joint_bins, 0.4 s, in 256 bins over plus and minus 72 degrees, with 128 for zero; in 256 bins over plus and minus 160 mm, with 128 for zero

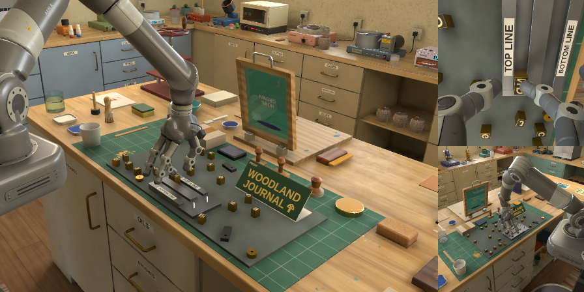R joints -27 51 -41 107 35 52 138, 565 -44 67, -5 2 -100, -97 24 6, 24, tips 0 -25 176, 30 99 174, 0 23 178, -30 100 174. Torso joints 877. Base. Camera -332 -832 693, 74 53 -42, 59 -81 2

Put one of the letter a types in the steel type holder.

136 144 124 95 121 150 144 44 128 128 128 128 141 118 128 128 128 128 139 120 128 128 128 128
